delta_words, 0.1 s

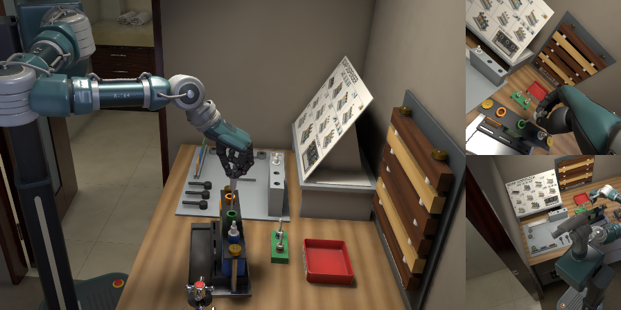R 12 488 836, 0 100 0, 100 0 6, 4, tips 15 39 125, 25 58 126, 7 56 125, -10 43 56, -22 42 51. Base. Camera 750, 1 47 88, 100 -2 0

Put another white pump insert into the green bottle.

R left 3 down 16 near 1 tipright 1 close 4t502516495i497489496m499495497r500499500l500500500 B500500500
